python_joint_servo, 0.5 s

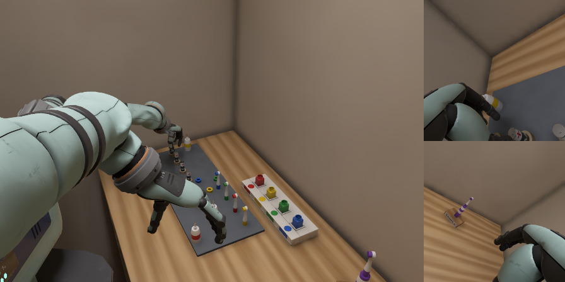R joints 135 40 -89 121 -116 93 -98, 342 33 1205, 0 0 -100, 100 0 0, 81, tips 13 -10 103, 18 89 104, 3 90 105. L joints -43 60 30 94 56 -59 72, 171 719 888, 0 0 -100, -41 -91 -1, 15, tips 12 -20 104, 13 -59 105, 6 -37 63. Torso joints 314. Base. Camera 423 -310 1586, -9 84 -54, 99 10 -2
right.servo_j([2.350, 0.690, -1.555, 2.107, -2.023, 1.615, -1.707])
right.gripper.move(0.081)
right.move_thumb(0.013, -0.010, 0.103)
right.move_index(0.018, 0.089, 0.104)
right.move_middle(0.003, 0.090, 0.105)
left.servo_j([-0.758, 1.039, 0.531, 1.642, 0.978, -1.029, 1.263])
left.gripper.move(0.015)
left.move_thumb(0.012, -0.020, 0.104)
left.move_index(0.013, -0.059, 0.105)
left.move_middle(0.006, -0.037, 0.063)
torso.move(0.314)
base.move(0.000, 0.000, 0.000)

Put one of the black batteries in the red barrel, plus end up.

left.servo_j([-0.700, 1.006, 0.470, 1.591, 0.917, -0.987, 1.246])
left.gripper.move(0.009)
left.move_thumb(0.012, -0.024, 0.104)
left.move_index(0.012, -0.054, 0.105)
